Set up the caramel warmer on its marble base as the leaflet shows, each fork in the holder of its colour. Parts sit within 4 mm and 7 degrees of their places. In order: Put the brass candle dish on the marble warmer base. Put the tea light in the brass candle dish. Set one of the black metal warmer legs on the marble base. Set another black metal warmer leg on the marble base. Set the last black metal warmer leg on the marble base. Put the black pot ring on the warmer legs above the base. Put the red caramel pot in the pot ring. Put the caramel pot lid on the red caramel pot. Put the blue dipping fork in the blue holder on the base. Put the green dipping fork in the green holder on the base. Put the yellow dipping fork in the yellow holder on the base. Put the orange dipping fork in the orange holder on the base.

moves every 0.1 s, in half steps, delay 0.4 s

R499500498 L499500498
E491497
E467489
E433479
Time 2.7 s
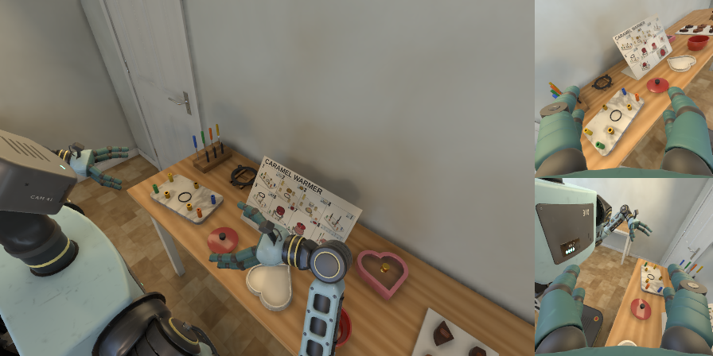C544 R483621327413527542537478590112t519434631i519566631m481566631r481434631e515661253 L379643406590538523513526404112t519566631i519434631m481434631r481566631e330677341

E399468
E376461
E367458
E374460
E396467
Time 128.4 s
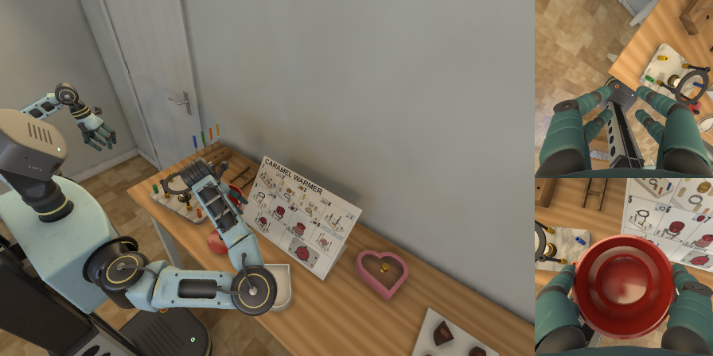C544 R466659387518589541592500460112t519432629i519568629m481567629r481433630e497635305 L337657458524597499597476497032t519524631i519476631m481476631r481525631e273630408

R393522599503478500500
R395524600503476500500
R395524600502476501500
R395524600502478501500e426502599
R396522599503478502500e418498593
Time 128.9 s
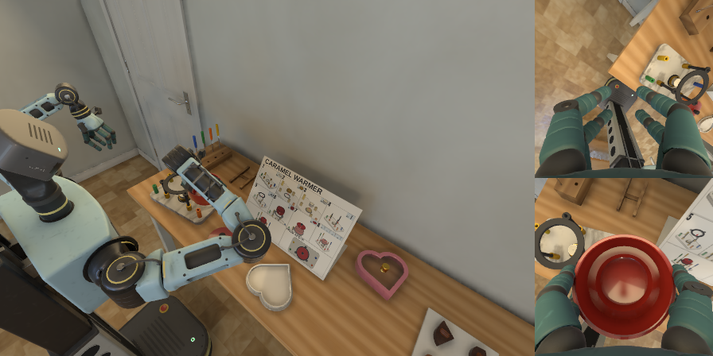C544 R445664408511590543597500475112t519432629i519568629m481567629r481433630e492635333 L337658458524597499597476497032t519524631i519476631m481476631r481525631e273631408

R400524597504478501500
R415532581504482501500i501475506m501479506r501523506
R436538559503486500500
R462530536
R482518517
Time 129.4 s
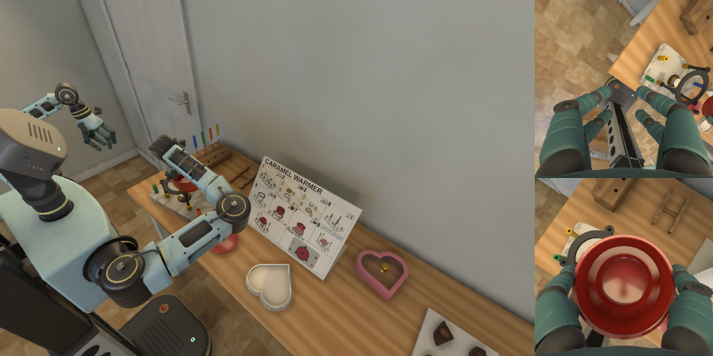C544 R424669428505590544599500490112t519432629i519568629m481567629r481433630e478636355 L337657458524597499597476497032t519524631i519476631m481476631r481525631e273630408

Ri501474506m501479506r501523506
R501500498502498501500i501474506m501479506r501523506
Rt498517505i501474506m501479506r501523506
Ri501474506m501479506r501523506
Ri501474506m501479506r501523506
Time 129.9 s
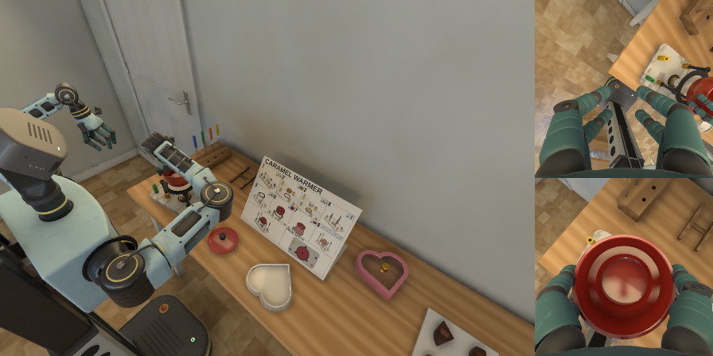C544 R411675440501590545600500499112t519432629i519568629m481567629r481433630e467638364 L337658458524597499597476497032t519524631i519476631m481476631r481525631e273630408

Ri501474506m501479506r501523506
Ri501474506m501479506r501523506
R502496494t499518505i501474506m501479506r501523506
Ri501474506m501479506r501523506
Ri501474506m501479506r501523506
Ri501474506m501479506r501523506
Ri501474506m501479506r501523506
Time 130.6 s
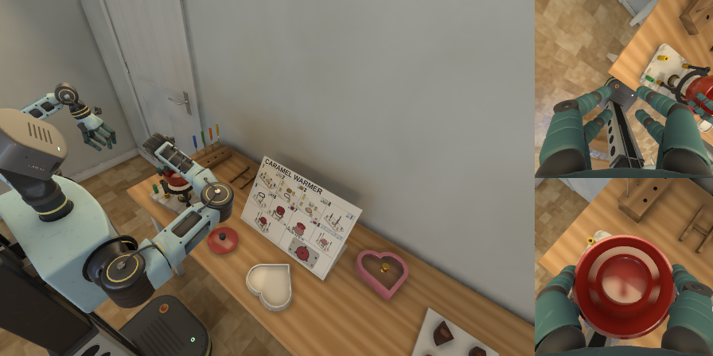C544 R411676441500589545600500499112t518432629i519568629m481567629r481433630e467638364 L337658458524597499597476497032t519524631i519476631m481476631r481525631e273630408

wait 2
R499498494
R498502493502500501500
R496508492
R496510495
R498512496
R500512497
R501514496
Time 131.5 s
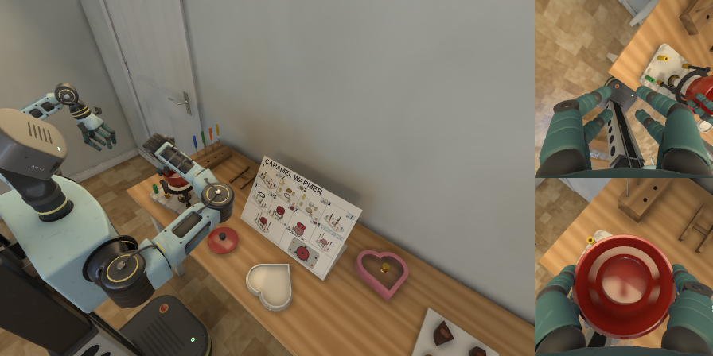C544 R411676440500589545600501499112t518432629i519568629m481567629r481433630e467639364 L337658458524597499597476497032t519524631i519476631m481476631r481525631e273630408

R501514496
R501512496
R501512496
R500512497
R500512497i501474506m501479506r501522506
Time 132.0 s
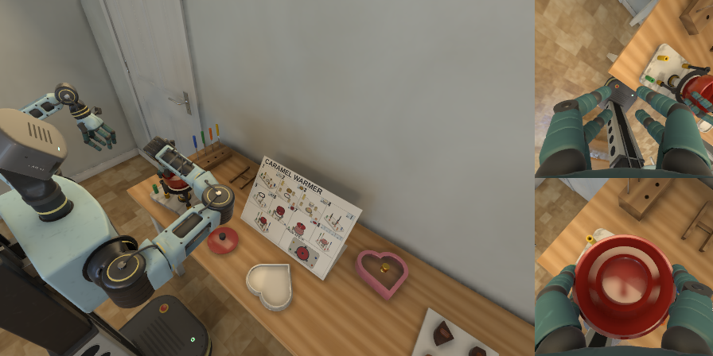C544 R411679440499589545600501499112t518432629i519568629m481567629r481433630e468641364 L337658458524597499597476497032t519524631i519476631m481476631r481525631e273630408

R500512497i501474506m501480506r501522506
R499512494
R499514494
R501514496
R501512496
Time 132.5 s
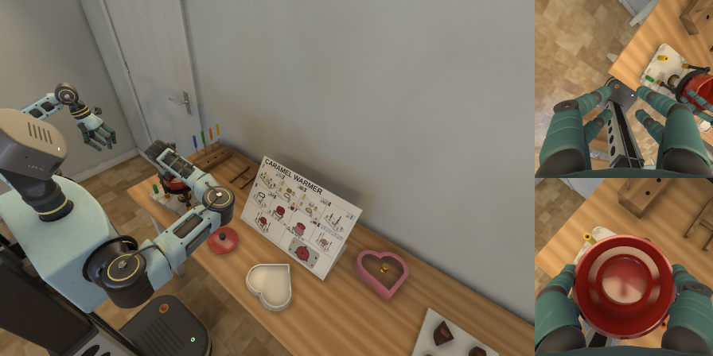C544 R411682440499589545600501499112t518432629i519568629m481567629r481433630e468642364 L337658458524597499597476497032t519524631i519476631m481476631r481525631e273630408

hold
hold
hold
R500500497502500501500t499512504i501483505m501487504r501514504
Rt500503501i500496501m500497501r500503501
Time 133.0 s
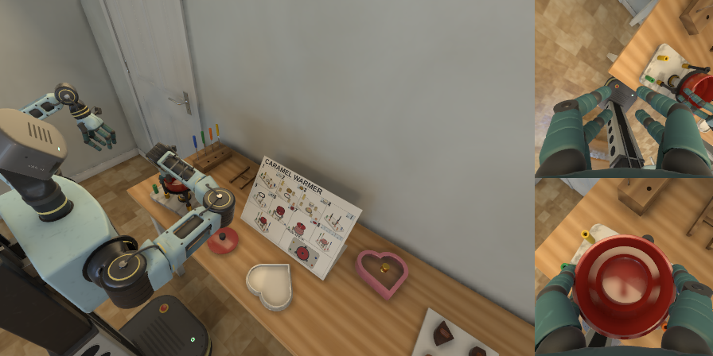C544 R411685440499589545600501499112t518432629i519568629m481568629r481433630e468643364 L337658458524597499597476497032t519524631i519476631m481476631r481525631e273630408

Rt500498500i500501499m500501500r500498500
Rt500496499i500503498m500504499r500496499
R500498497500500500500t500493497i500506497m500507497r500493497
Rt500490494i500513492m500511494r500490494
Rt500493495i500511493m500509494r500491494
Rt500497498i500504498m500504497r500496497
